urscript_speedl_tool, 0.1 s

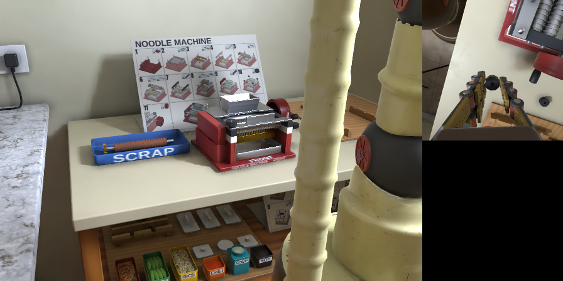R 292 319 964, 1 100 0, -69 1 73, 26. Camera 432, 0 38 92, 100 0 0

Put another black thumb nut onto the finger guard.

speedl(in_tool([0.133, 0.118, -0.119, 0.01, 0.01, -1.59]), a=5)
rq_move(215)
